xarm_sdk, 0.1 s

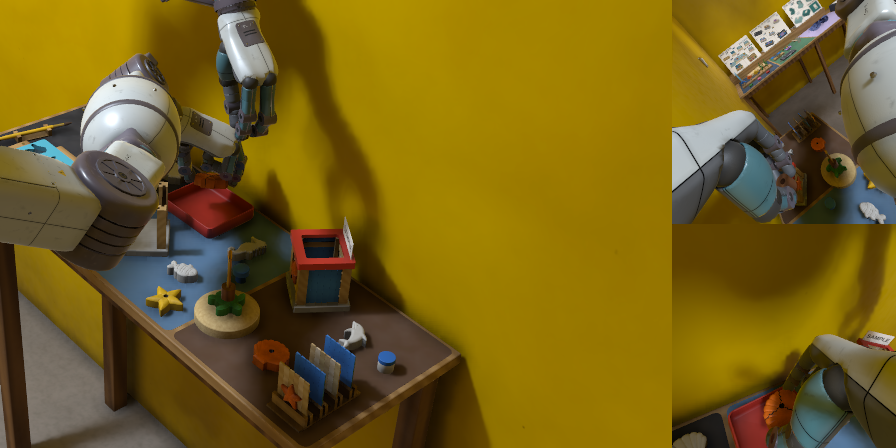R 682 360 79, 13 26 -96, 91 -41 1, 34, tips 21 20 153, 21 94 155, 9 55 78. L 678 196 283, 0 0 -100, -25 97 0, 11, tips 22 -40 153, 34 -72 154, 9 -71 154. Base. Camera 205 -1217 1166, 34 74 -58, 93 -35 10
right.set_servo_cartesian([682.4, 360.3, 78.9, 179.6, -16.9, 65.6])
right.set_gripper_position(244)
right.move_thumb(21.0, 20.2, 153.3)
right.move_index(21.5, 94.1, 154.9)
right.move_middle(8.7, 55.5, 78.1)
left.set_servo_cartesian([678.0, 195.7, 282.7, -180.0, 0.1, -165.4])
left.set_gripper_position(78)
left.move_thumb(21.8, -39.9, 152.9)
left.move_index(33.7, -71.5, 154.5)
left.move_middle(9.2, -70.9, 154.4)
base.move(0.0, 0.0, 0.0)

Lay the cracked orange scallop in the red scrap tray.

right.set_servo_cartesian([680.7, 364.4, 71.1, 179.5, -18.5, 65.7])
right.set_gripper_position(136)
right.move_thumb(21.5, 31.1, 152.1)
right.move_index(22.7, 83.6, 153.7)
right.move_middle(8.7, 55.5, 78.0)
left.set_servo_cartesian([678.1, 195.9, 282.6, -180.0, 0.1, -165.4])
left.set_gripper_position(0)
left.move_thumb(22.4, -48.9, 150.7)
left.move_index(33.1, -65.8, 152.6)
left.move_middle(8.9, -67.4, 152.8)
